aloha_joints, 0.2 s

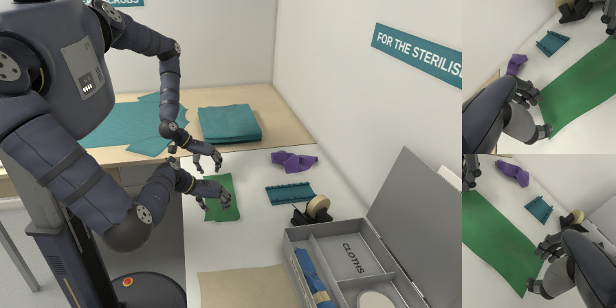R joints 38 12 -103 91 -13 -66 90, 384 82 901, 16 6 -98, 92 36 17, 42, tips 15 19 124, 21 75 126, 4 75 125, -12 76 122, -27 78 109. L joints 39 60 -113 112 -29 -64 122, 342 278 901, 17 2 -99, -98 -9 -17, 41, tips 15 -19 125, 21 -75 125, 4 -75 125, -13 -76 122, -28 -77 109. Torso joints 936. Base. Camera 496 -663 1611, -6 83 -56, 100 6 -1
[0.677, 1.049, -1.965, 1.963, -0.515, -1.113, 2.130, 0.43, 0.015, -0.019, 0.125, 0.021, -0.075, 0.125, 0.004, -0.075, 0.125, -0.013, -0.076, 0.122, -0.028, -0.077, 0.109, 0.668, 0.210, -1.794, 1.593, -0.233, -1.156, 1.572, 0.43, 0.015, 0.019, 0.124, 0.021, 0.075, 0.126, 0.004, 0.075, 0.125, -0.012, 0.076, 0.122, -0.027, 0.078, 0.109, 0.936, 0.000, 0.000, 0.000]

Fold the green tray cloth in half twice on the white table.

[0.647, 1.029, -1.959, 1.908, -0.582, -1.122, 2.179, 0.43, 0.015, -0.019, 0.125, 0.021, -0.075, 0.125, 0.004, -0.075, 0.125, -0.013, -0.075, 0.122, -0.028, -0.077, 0.109, 0.638, 0.200, -1.804, 1.552, -0.313, -1.136, 1.617, 0.43, 0.015, 0.019, 0.124, 0.021, 0.075, 0.126, 0.004, 0.075, 0.125, -0.012, 0.076, 0.122, -0.027, 0.077, 0.109, 0.936, 0.000, 0.000, 0.000]
